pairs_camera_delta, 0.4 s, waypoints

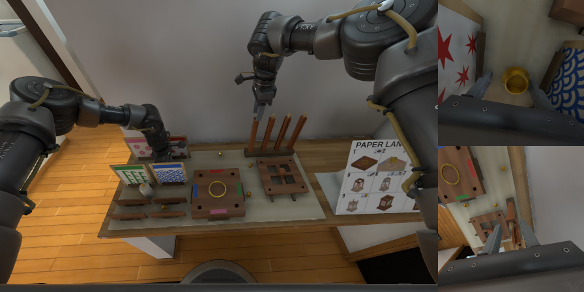R 152 -127 641, 1 67 74, -5 -74 67, 40. L -232 99 754, 0 67 74, 5 74 -67, 77. Base. Head 0 48. Camera 657, -1 -67 -74

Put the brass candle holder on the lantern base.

R: position x=+0 y=+0 z=+0 | L: position x=+0 y=+0 z=-1 rotation rx=-0.2 ry=+0.3 rz=-0.2 grip=-54 | base forward=+0 left=+0 turn_left=+0.0
